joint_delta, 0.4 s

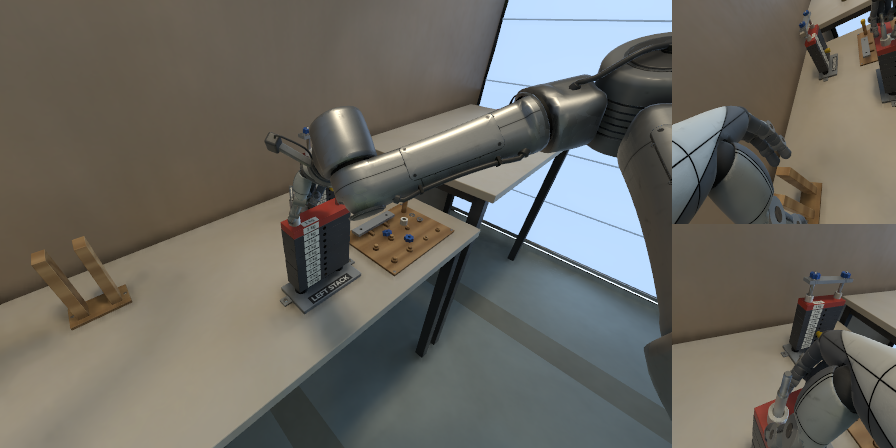R joints 103 56 -95 125 55 -62 128, 638 -26 251, 9 41 -91, 97 -26 -2, 20, tips 14 26 134, 16 76 135, 7 47 80, -11 44 71. L joints 99 106 -75 119 110 -64 12, 536 418 372, -1 0 -100, -91 42 0, 62, tips 12 -12 134, 26 -90 135, 7 -90 135, -11 -43 71. Torso joints 618. Base. Head -11 36. Camera 141 -15 572, 79 -15 -59, -19 -98 0

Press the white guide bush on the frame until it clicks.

R492495489501480504512501t500500500i500500500m500500500r500500500 L500500500500500500500499t499500500i500500500m500499500r500500500 B500500500
